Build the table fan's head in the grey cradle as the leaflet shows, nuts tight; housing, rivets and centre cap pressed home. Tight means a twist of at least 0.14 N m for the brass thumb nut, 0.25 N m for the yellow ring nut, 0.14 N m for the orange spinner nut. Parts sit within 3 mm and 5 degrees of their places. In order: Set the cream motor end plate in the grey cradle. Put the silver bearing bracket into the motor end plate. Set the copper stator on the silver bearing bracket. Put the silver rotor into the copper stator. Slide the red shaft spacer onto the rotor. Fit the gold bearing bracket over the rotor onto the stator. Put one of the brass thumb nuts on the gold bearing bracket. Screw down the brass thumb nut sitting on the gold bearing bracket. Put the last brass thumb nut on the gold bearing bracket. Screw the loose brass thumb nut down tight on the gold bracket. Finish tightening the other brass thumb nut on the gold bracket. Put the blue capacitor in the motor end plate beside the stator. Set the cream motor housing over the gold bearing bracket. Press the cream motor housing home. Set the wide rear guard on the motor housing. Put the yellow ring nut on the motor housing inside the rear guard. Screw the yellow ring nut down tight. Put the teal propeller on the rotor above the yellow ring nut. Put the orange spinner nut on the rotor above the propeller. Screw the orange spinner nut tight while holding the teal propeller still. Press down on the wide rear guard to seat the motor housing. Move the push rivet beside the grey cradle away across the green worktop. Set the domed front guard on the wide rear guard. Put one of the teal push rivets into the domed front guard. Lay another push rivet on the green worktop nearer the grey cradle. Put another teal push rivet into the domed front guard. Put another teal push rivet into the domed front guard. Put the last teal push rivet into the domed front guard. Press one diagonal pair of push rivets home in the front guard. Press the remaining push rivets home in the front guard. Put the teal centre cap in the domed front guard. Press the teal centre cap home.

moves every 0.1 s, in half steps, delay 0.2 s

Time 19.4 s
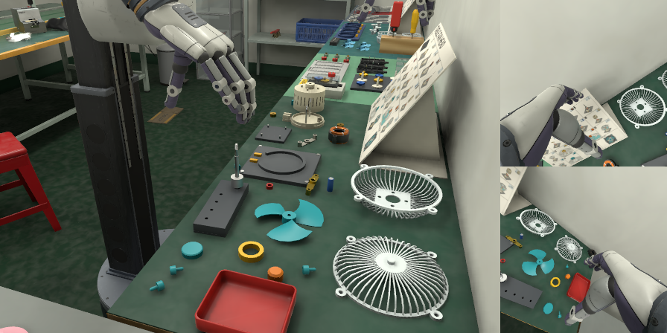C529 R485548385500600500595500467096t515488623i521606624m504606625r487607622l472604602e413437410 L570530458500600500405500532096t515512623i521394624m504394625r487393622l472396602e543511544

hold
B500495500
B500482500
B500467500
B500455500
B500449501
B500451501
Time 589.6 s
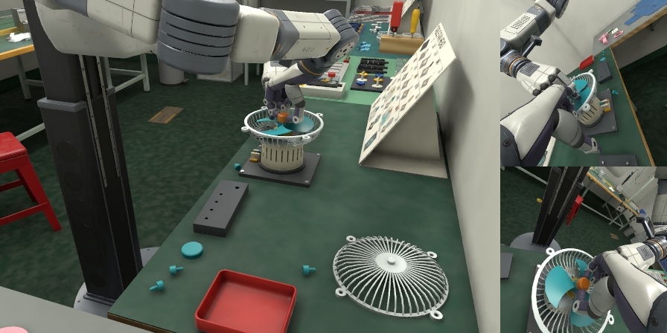C529 R518584458500600500434500575012t517525607i518560608m506544574r490540566l479539560e483523385 L513588480500596472502528596064t515506625i515397623m506457574r490459566l479461560e493556594

R500506502t500505498i501495498m500500497r500500497l501501497
R500508502500506500500m500500497r500500497
R502508500500536500500m500500497l500500498 Li499505502
R502508500500570498500m500500497r500500497l500500498
R502508500500590498500e452494442 Li499506502
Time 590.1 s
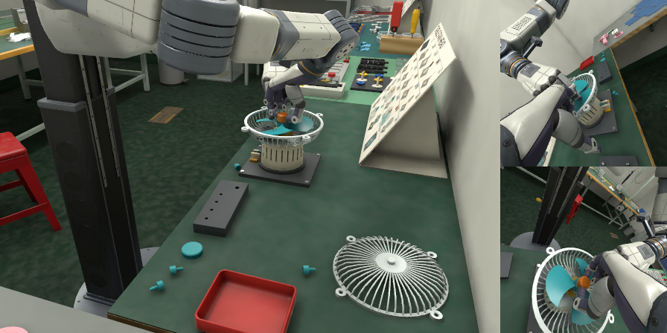C529 R519584458500600500435500576009t518529606i518562607m506544570r490540562l479540556e483523385 L513588480499596471502529596063t515506625i515398624m506457574r490459566l479461560e493556594

R502508500500594500500m500500497r500501497l500501498e452484444
R502508500502592500500e457478452 Li500506501
R502508500502588500500m500500497l500501498 Li500504501
R500508498500586500500r499501498 Li500505501
R500508500500580500500e472508477 Li500506501
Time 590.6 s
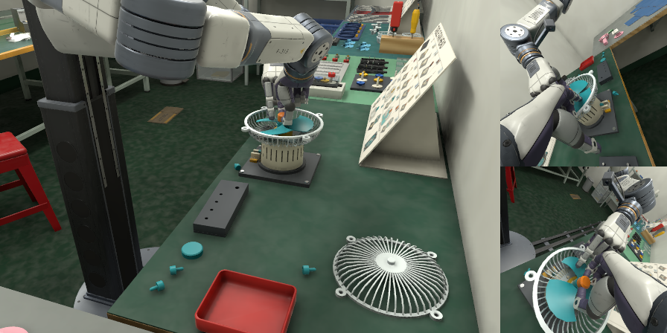C529 R519584458500600499500501600009t518529606i518563607m506544566r490541558l479540553e473520372 L513588480500596471502529596062t515506625i515400625m506457574r490459566l479461560e493556594

R500508500502580498500m500501499l500501499e466552485
R500508500502586498500t500503499r500502499e469574495 Li500507501
R502506500502590498500
R502506500502594498500
R502506500502594498500 Li500507502
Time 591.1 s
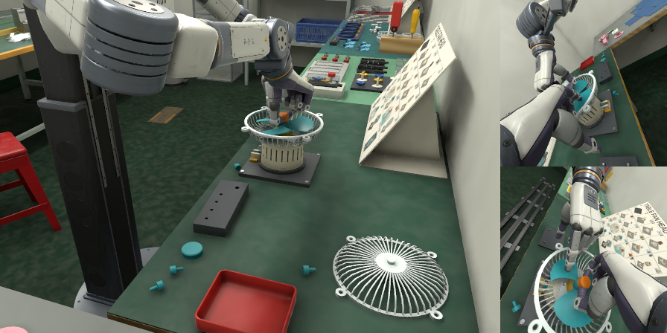C529 R519585457500600499567501575009t517530606i518563607m506545563r490542556l478542551e466525367 L513588480500596471502529596063t515506625i515399625m506457574r490459566l479461560e493556594

R502506498500594498500e527556548 Li500508502
R502506498500596500500
R502506498500596500500e547540570 Li500509502
R502506498500596500500 L504512500
R502506498500596500500e544538584
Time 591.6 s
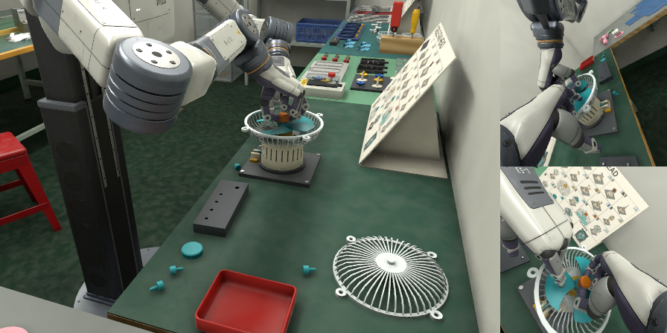C529 R519585457500600500600500503009t517530606i518563607m506545563r490543556l478542551e469539376 L513588480500596471502529596063t515506625i515399625m506457574r490459566l479461560e493556594

R502504498498582500500e539524570 L504514500i500510502
R502502498498548500500e530498541
R502500498t500502499i500496498 Li501510502
R504500498t500501500i500499500 L502514500
R504500498t500498500i500502500 Li501510502
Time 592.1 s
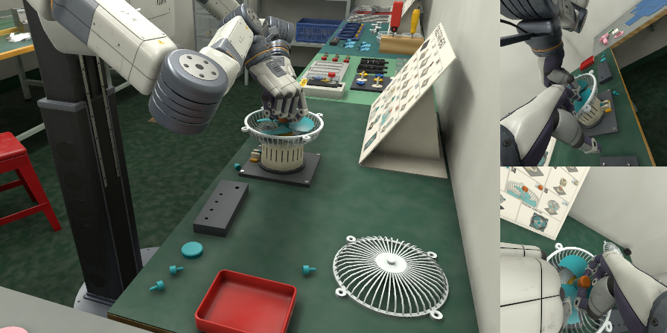C529 R518585457500600500579500438009t517530606i518563608m506545563r490543556l478542551e478546392 L513588480500596471502529596063t515506625i515400625m506457574r490459566l479461560e493556594

Rt500495501i500504500
Rt500494501i500505500 Li500511503
hold
Rt500499499m500500502r500499501l500499501
Ri499501500m500499505r500499502l500500503 Li500509502
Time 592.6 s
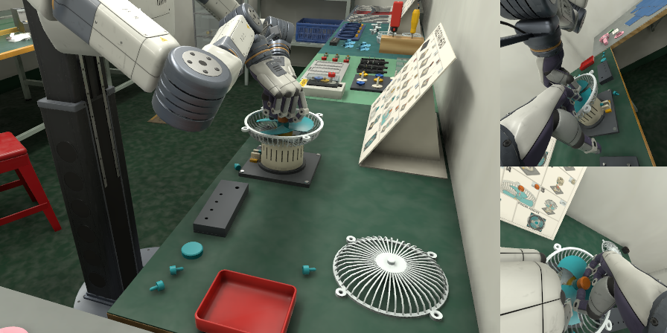C529 R518584457500600499578499437015t517525607i518567608m506545563r490543556l478542551e479545392 L513588480500596471502529596063t515506625i515400625m506457574r490459566l479461560e493556594

Ri499501500m500500506r500498506l500499504 Li500509501
Rm500500506r500499504l501497504
Rm500500506r500497504l501498505 Li501508501
Rm500499505r500499505l500500503 Li501506500
Rl500501503 L502514504i501504500
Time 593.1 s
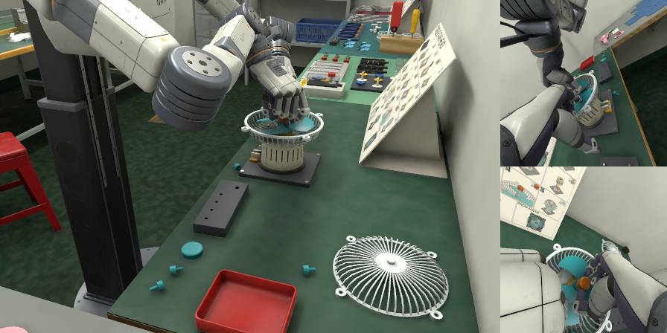C529 R519584456500600500578499437018t518524606i517569608m506544569r490541560l478540555e479545392 L513587479500596471502529596061t515506625i515403626m506457574r490459566l479461560e493556594

R502502500500498500500l500500502 Li501503499
R502502500500468500500r500500502 Li501500499
R502500500500428500500r500500501e477456434 Li500500498
R502500498500402500500
R500500496500394502500l501500500
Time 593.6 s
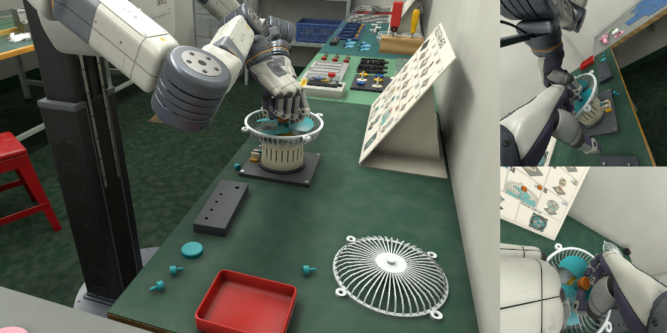C529 R519585457500600499583500444017t518524606i517569608m506543574r490540565l478539559e478544390 L513588480500596472502528596063t515506625i516400625m506457574r490459566l479461560e493556594

R500500498500392502500e448442419 Li499505502
R500500498500394500500 L502512500i499506502
R500500500502396500500 Li499507503
R500502498502398502500e485426465 Li499508502
R502500498502406502500 Li499509503
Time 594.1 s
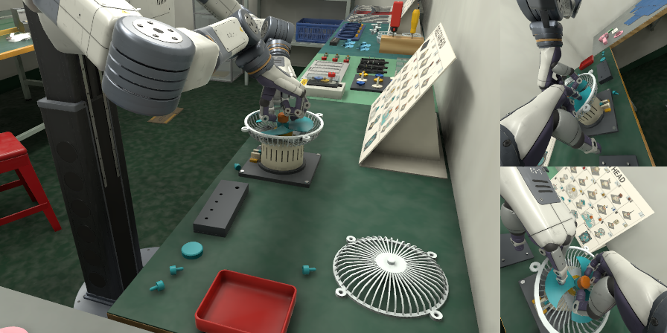C529 R518585456500600498596500529017t518524606i517569608m506543574r490540566l479539559e468530371 L513588480499596472502528596064t515506625i516397624m506457574r490459566l479461560e493556594

R504500498502418502500e514430497 L504514500i499509502
R504500498502428502500m500500501 Li499509502
R506502497502430500500 L504514500i499509502
R504502500502428500500e514526515 Li499510502
R504500500500426502500e512556519
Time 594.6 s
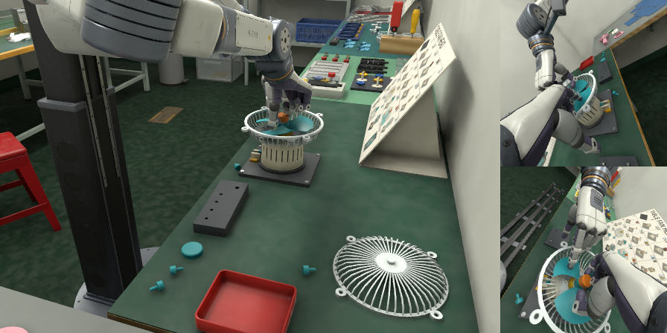C529 R518584456500600498548501588017t518524606i517569608m506543574r490540566l479539559e468513367 L513588480500596471502529596063t515506625i515399625m506457574r490459566l479461560e493556594

R502502500500416502500 Li499510502
R502502500500404502500 Li499510502
R502502500500396502500 L504514502
R502502500500396502500e559508569 Li499510502
R501502508500426500500
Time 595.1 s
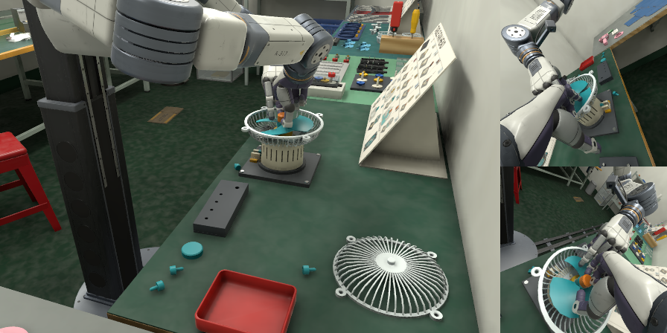C529 R518584456501600499480501598017t518524606i517569608m506543574r490540566l479539559e474522374 L513588479500596471502529596062t515506625i515400625m506457574r490459566l479461560e493556594

R503502514498468500500
R503502512498492500500
Li500510502
R502502502i499502500
Rt500504500i500497500
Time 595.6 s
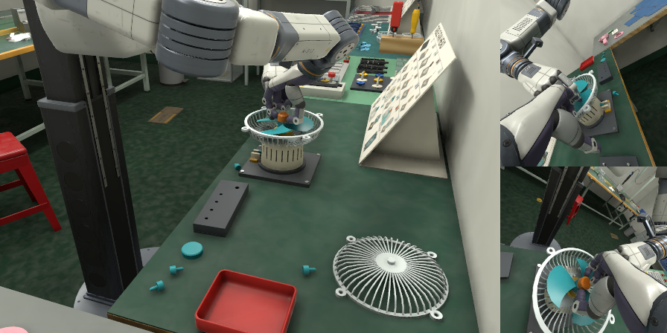C529 R518584458500600500434500575016t518524606i518568607m506543575r490540566l479539559e483523385 L513588480500596471502529596062t515506625i514401625m506457574r490459566l479461560e493556594

Rt500505500i500496500 L504514502508500501500
Ri500496501
Rt499499500i500496501
Ri500495500
Ri501495500 Li500509501
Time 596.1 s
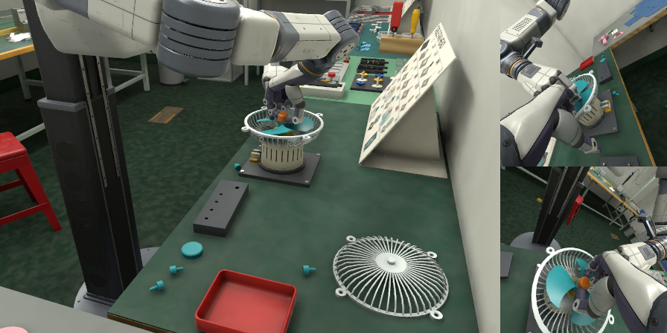C529 R519584458500600500434500575012t518527607i518564608m506543575r490540566l479539559e483523385 L513587480499596472503528596062t515506625i515401626m506457574r490459566l479461560e493556594

Rt500503499i500499499m500500499
Rt501506498i501498498m500500497r500501498l500500498
Rt501507497i501497497r500500497 L502512500i501510502
R502504500t501505498m500500497l501500497
R500508500500502500500t501505498i501494498m500500497r500500497 L502514502
